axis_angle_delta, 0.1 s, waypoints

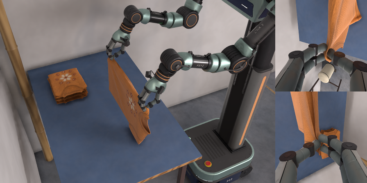R 665 -190 296, 50 0 -87, 87 0 50, 0, tips 0 -9 144, 12 2 146, -12 3 146. L 673 192 297, 50 0 -87, -87 0 -50, 0, tips 0 20 143, 12 4 144, -12 3 144. Base. Camera 1057 979 1201, -30 -66 -68, -91 42 0

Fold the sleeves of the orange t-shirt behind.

right position: 2.4 0.0 -2.5; rotation: -0.05 -1.00 0.00 3.6; thumb: 0.0 2.7 -1.7; index: 0.0 -2.2 -1.3; middle: 0.0 -2.3 -1.3
left position: 2.4 0.0 -2.4; rotation: 0.00 0.99 -0.11 0.8; thumb: 0.0 -2.5 -1.1; index: 0.0 1.8 -1.1; middle: 0.0 1.8 -1.1
base: 0.0 0.0 0.0
